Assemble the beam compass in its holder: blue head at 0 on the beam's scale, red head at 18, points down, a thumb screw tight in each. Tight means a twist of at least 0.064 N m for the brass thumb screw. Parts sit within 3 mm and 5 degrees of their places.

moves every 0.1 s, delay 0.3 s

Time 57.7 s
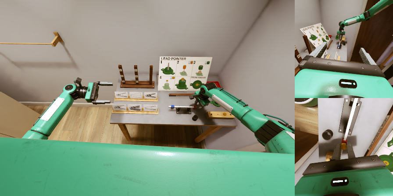C558 R592703362500600500471500596021e620615279 L446643352600507503502506400110e373628259

R500499499500554499500
R500499499500554500500
R500499499500554500500
R500500499500554500500
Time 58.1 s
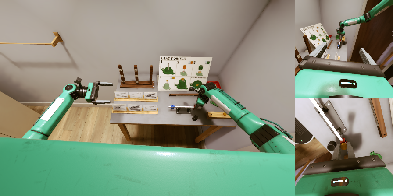C558 R592703362501600500550500586021e617620276 L446643352600507503502506400110e373628259

R500500499500555500500
R500499499500555500500e489509498
R500499499500554500500
R500499499500554500500
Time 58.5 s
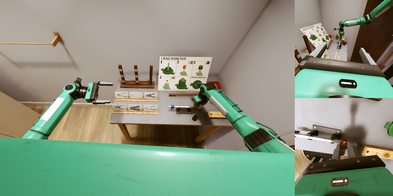C558 R592703362500600500597500523021e612625274 L446643352600507503502506400110e373628259

R500499499500554499500
R499500499500554499500
R499499499501555499500
R500499499501555500500
